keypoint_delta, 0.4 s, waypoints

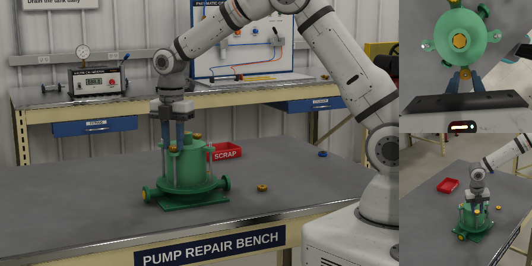R -78 371 1448, 1 100 0, 90 -1 -45, 29. Camera 544, -1 23 97, 100 2 0

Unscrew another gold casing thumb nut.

R498500501510499461489500541
